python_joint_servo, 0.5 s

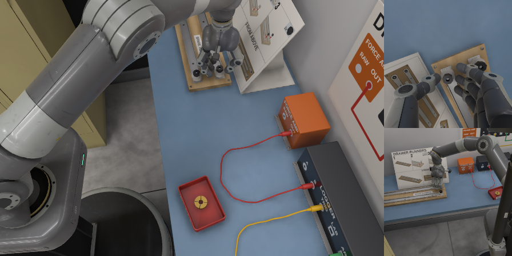R joints -24 53 31 75 -48 70 -121, 550 451 61, 0 0 -100, -95 32 0, 33, tips 0 -29 176, 30 27 178, 0 27 179, -30 27 178. Torso joints 737. Camera 450 -239 820, -1 52 -86, 100 -6 -5
arm.servo_j([-0.421, 0.930, 0.543, 1.308, -0.837, 1.223, -2.120])
arm.gripper.move(0.033)
arm.move_thumb(0.000, -0.029, 0.176)
arm.move_index(0.030, 0.027, 0.178)
arm.move_middle(0.000, 0.027, 0.179)
arm.move_ring(-0.030, 0.027, 0.178)
torso.move(0.737)

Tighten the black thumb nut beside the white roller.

arm.servo_j([-0.308, 1.003, 0.763, 1.310, -1.078, 1.304, -2.877])
torso.move(0.738)
